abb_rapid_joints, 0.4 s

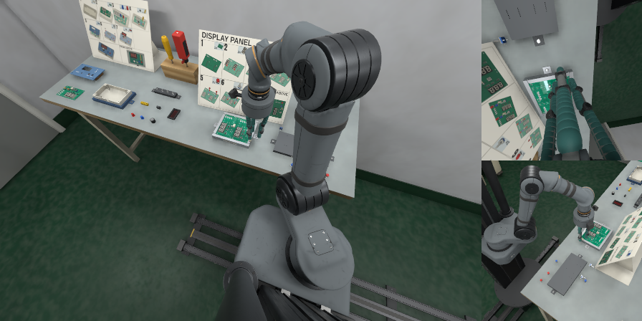R joints -35 -5 10 115 -17 64 80, 413 280 72, 0 0 -100, -84 -54 0, 29. Torso joints 621. Base. Camera 1 190 635, 44 16 -88, 33 -94 0
MoveAbsJ [-35.1,-4.9,10.2,115.5,-17.2,64.0,79.7], vmax, fine, tool0;
g_MoveTo 28.8;
Set_torso [620.8];
Set_base [0.0,0.0,0.0];

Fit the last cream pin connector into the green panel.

MoveAbsJ [-35.6,-4.6,10.2,116.6,-16.8,62.2,81.5], vmax, fine, tool0;
